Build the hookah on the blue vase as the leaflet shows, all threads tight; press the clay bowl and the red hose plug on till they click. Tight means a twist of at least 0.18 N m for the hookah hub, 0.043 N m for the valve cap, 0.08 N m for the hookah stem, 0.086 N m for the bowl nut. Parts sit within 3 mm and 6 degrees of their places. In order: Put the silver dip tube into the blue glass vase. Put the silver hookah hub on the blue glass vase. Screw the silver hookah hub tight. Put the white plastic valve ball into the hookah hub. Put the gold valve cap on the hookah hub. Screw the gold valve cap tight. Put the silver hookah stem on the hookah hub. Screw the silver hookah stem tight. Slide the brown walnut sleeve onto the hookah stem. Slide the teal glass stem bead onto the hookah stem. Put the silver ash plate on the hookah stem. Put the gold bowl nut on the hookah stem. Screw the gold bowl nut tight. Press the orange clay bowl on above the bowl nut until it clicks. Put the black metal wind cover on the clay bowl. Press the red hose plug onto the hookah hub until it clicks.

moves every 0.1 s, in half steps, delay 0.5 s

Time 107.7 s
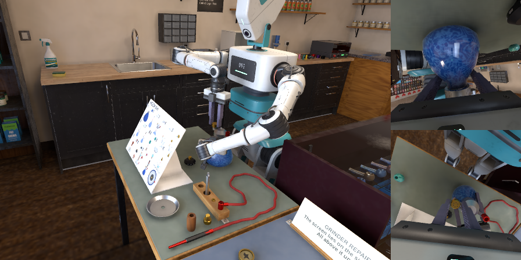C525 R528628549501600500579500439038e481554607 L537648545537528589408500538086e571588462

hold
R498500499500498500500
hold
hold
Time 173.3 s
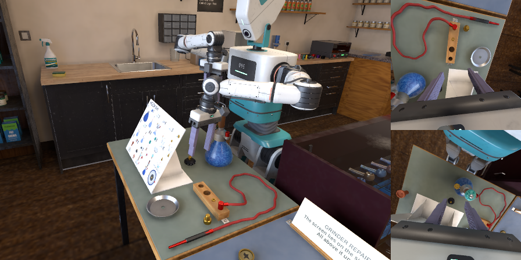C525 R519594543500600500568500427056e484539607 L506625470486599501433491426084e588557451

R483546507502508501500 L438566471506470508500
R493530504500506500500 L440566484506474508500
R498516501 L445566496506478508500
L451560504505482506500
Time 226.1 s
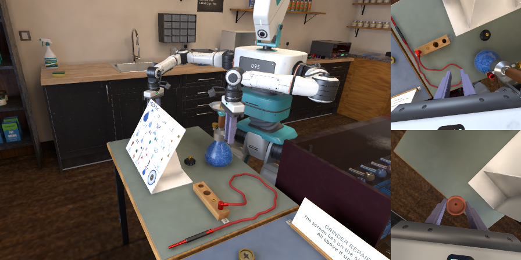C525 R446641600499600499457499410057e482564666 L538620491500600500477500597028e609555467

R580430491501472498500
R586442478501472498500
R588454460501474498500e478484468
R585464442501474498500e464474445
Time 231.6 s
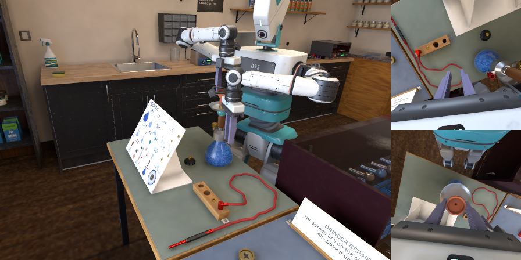C525 R534586537501600500565499424057e487530595 L538620491500600500477500597028e609555467

hold
hold
hold
hold
hold
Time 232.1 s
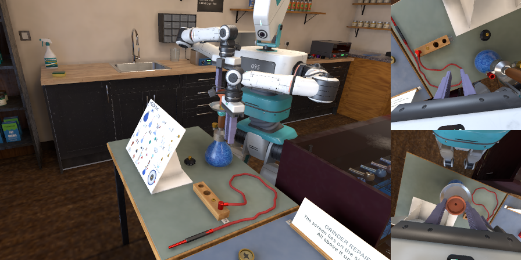C525 R534586536500600500565500424057e488530595 L538620491500600500477500597028e609555467

R500492500
R500478500e505484504
R497460497
R488444490500498500500
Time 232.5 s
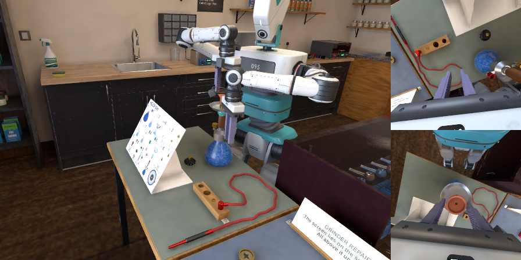C525 R534586537501600500565500424072e488530595 L538620491500600500477500597028e609555467

R468450476500496500466
R446476458500492500500e510490495
R428508447500492500500e507496492
R421532443500492500500e501514484
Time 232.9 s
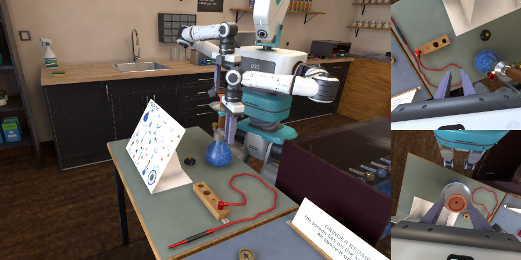C525 R533582536500600500565500424072e488528595 L538620491500600500477500597028e609555467

R422546441498490501500
R424552441498490501500
R427558444499492502500
R431564445499490502500
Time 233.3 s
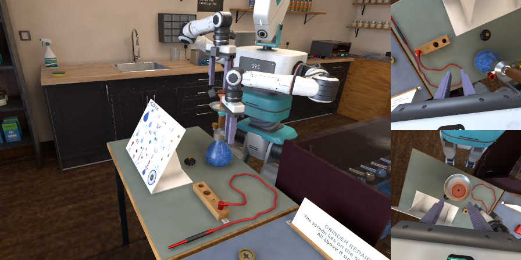C525 R525574530501600501569500427068e491525595 L538620491500600500477500597028e609555467

R444574456498490501500
R466588475498490501500
R487596502498490501500
R502596528498490501500
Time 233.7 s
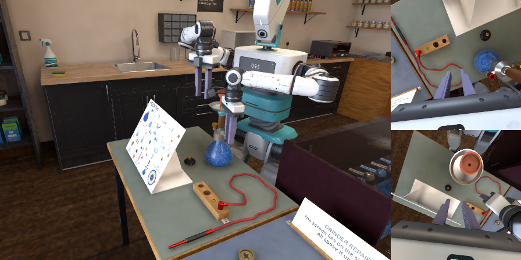C525 R508584517502600501573499432038e491530589 L538620491500600500477500597028e609555467

R506592548499490502500
R503588559500492500500
R501590557500492500500
R500594548500494500500
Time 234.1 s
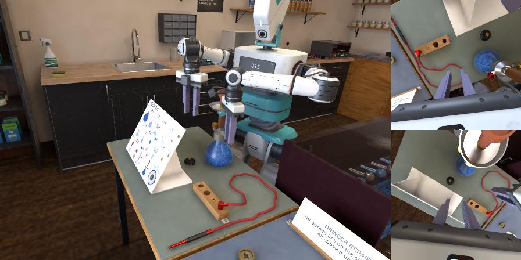C525 R498601510501600501578499438038e491540584 L538620491500600500477500597028e609555467

R500598535500496500500
R501602523
R502596515500498500500
R501582509
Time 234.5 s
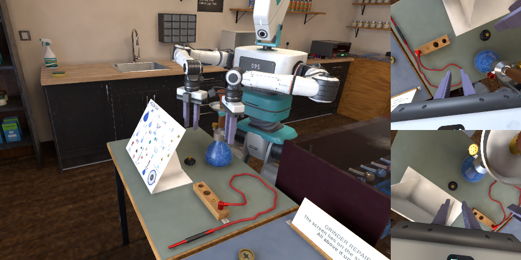C525 R498622521500600500582500443038e483550592 L538620491500600500477500597028e609555467

R499564504
R500544500
R500524500
hold
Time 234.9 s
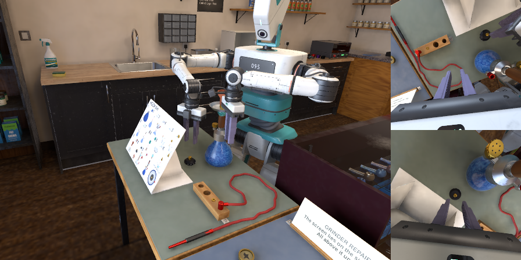C525 R498644528501600500584500446038e479560598 L538620491500600500477500597028e609555467

R500502500
R500500500
hold
R498504499
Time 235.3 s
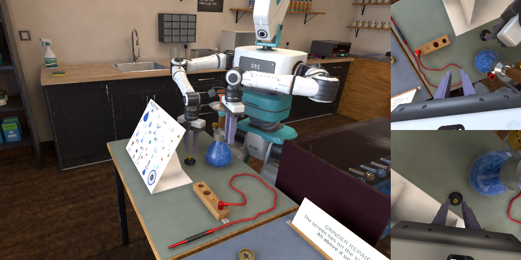C525 R499656528500600500584500446038e479568598 L538620491500600500477500597028e609555467

R498512499
R498522499
R498530501
R498528501
R500522500
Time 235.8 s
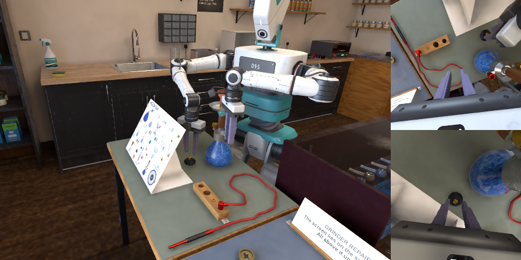C525 R498657528500600500584500446038e479568598 L538620491500600500477500597028e609555467

R500514500
R500506500
hold
R501500498500500500471
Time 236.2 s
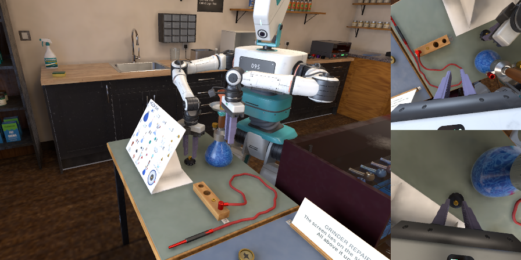C525 R498662529500600500584500446038e480571598 L538620491500600500477500597028e609555467

hold
hold
hold
hold
hold
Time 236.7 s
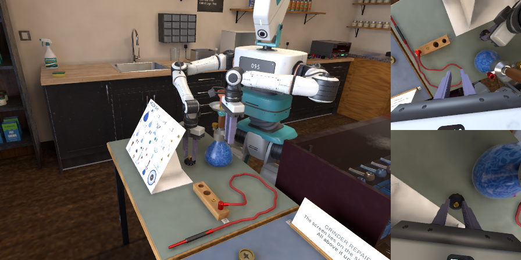C525 R498665529500600500584500446038e480572597 L538620491500600500477500597028e609555467

hold
hold
R500484500
R500466500
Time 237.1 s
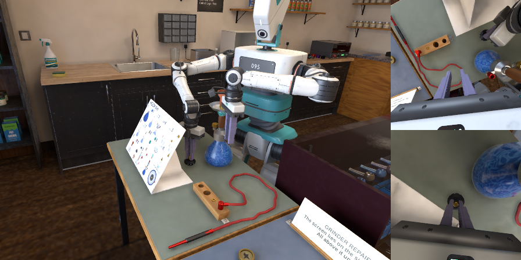C525 R498665528500600500584500446014e480572597 L538620491500600500477500597028e609555467

R497446497500498500500
R493430496500496500500
R490412493500494500500
R488400490502494499500
R487396488502492499500
R487396488500492500500e504446495
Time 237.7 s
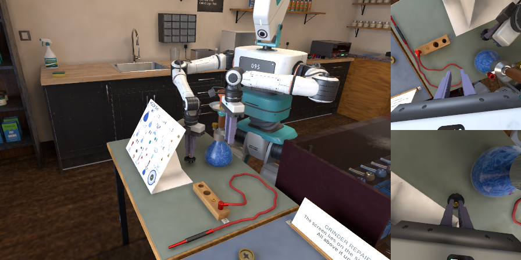C525 R498660528500600500584500447014e480571598 L538620491500600500477500597028e609555467

R485396487500492500500e506446495
R485394487500492500500e509452492
R485396487500492500500e512450493
R485396487500490500500e515450492
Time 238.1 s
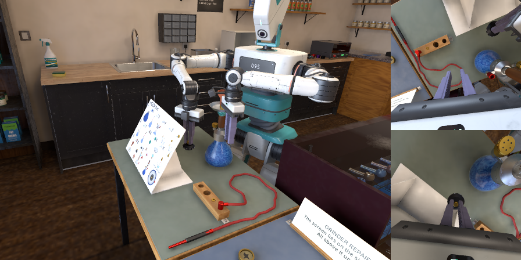C525 R495640526501600500587500450014e479562599 L538620491500600500477500597028e609555467

R487394488500490500500
R491394487500492500500
R496396486499492502500
R505398485499490502500
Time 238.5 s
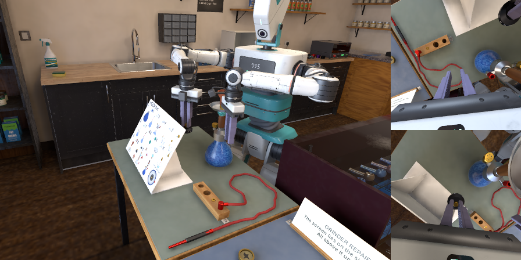C525 R492616524501600500590499456014e480550598 L538620491501600500477500597028e609555467

R520400483500490500500
R534404483502490501500
R556418481499490502500
R579436480500490500500
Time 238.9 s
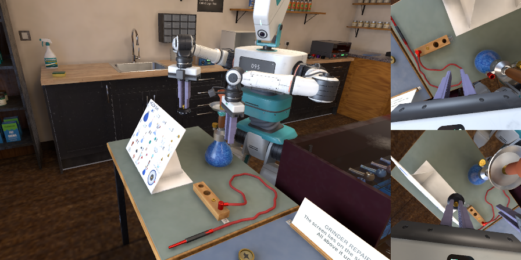C525 R490593521501600500593499462014e484540595 L538620491500600500477500597028e609555467

R593458484500490500500
R600476493500490500500e535468488
R601486510500490500500e524464505
R595492531501490498500e508472515
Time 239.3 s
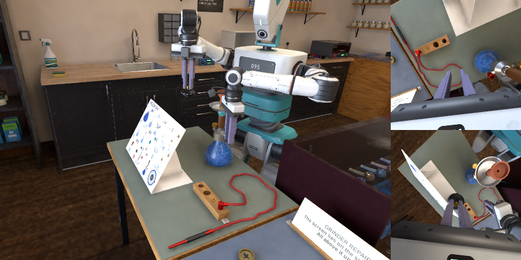C525 R496571517501600500595499470014e492530589 L538620491501600500477500597028e609555467

R574506558501490498500e481486536
R548518582501490498500
R529524582501492498500
R519528568501496498500
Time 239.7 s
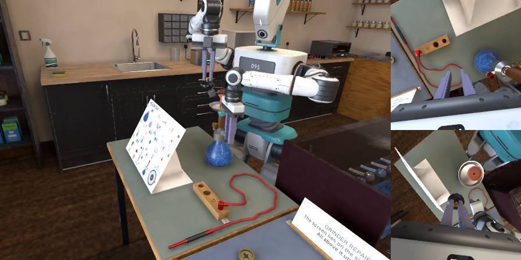C525 R516563515500600500597500477014e501522583 L538620491501600500477500597028e609555467

R511530541
R503528518501498498500
R500516506
R499504502
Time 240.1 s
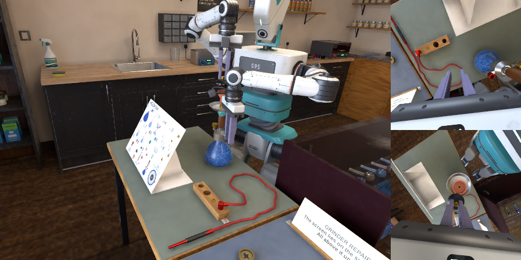C525 R531565528499600500599500485014e498518590 L538620491500600500477500597028e609555467

hold
hold
hold
hold
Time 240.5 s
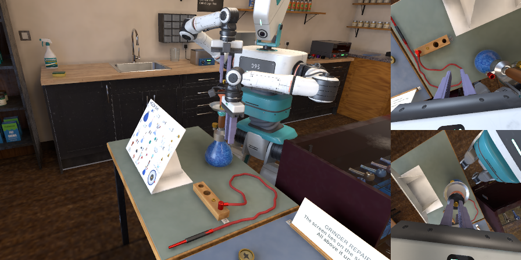C525 R533571536500600500599500487014e492521597 L538620491500600500477500597028e609555467

R499500498
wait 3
R503508503
R507518504502500501500
R506522502
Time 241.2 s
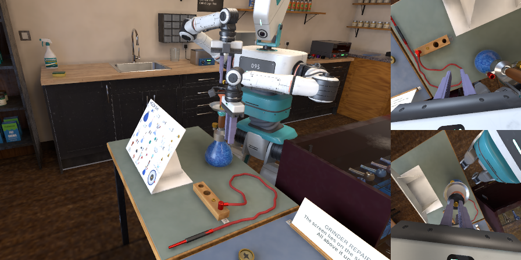C525 R533571536500600500599500487014e492521597 L538620491500600500477500597028e609555467

R502520501
R500512500
hold
hold
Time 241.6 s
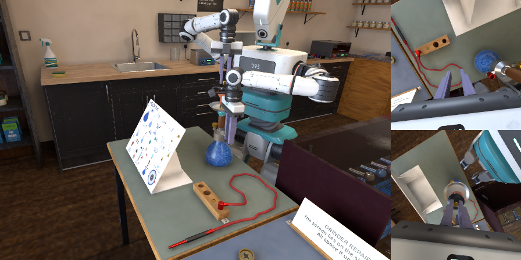C525 R533572536500600500599500487014e492521597 L538620491500600500477500597028e609555467

hold
hold
R500502500500500500514
hold
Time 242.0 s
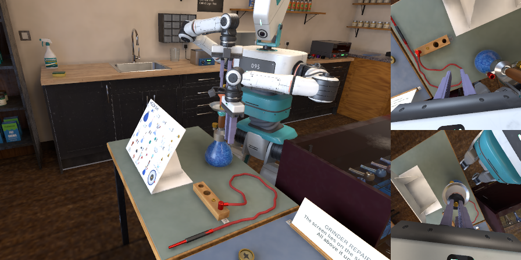C525 R534575536500600501599500487014e491523596 L538620491500600500477500597028e609555467

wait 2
R500492500500500500540e502492507 L501500498500494500514
R498476499501502498540e506486508 L499502496500484500500
R496460507500506492540 L499504491499470502500
R494452519503514478540 L496508486499454504500
R489462534505524464540 L495510482501440502500
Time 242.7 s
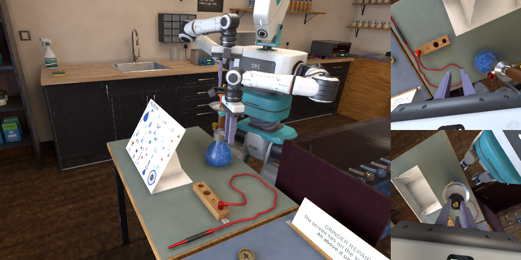C525 R534576536500600501599500487028e491523596 L538620491500600500477500597028e609555467

R487486548506532452540 L496510480503428503500
R485506556509538444540 L494512477503420505500
R486512560514542441528e447570599 L495514475503418505500
R488512559518544443500 L495514475503416503500
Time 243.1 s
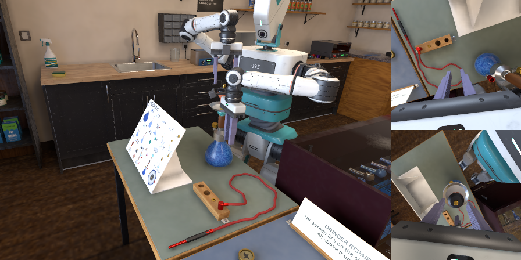C525 R534571537503600501599497485068e492521598 L538621490500600500465500594028e609555467

R489510555519544445500 L495512475505416504500
R491512550520544448500 L495512475505418506500
R492512539522544448500 L495512475505418504500e511502497
R494514527522544448500 L495512475507416504500e507502498
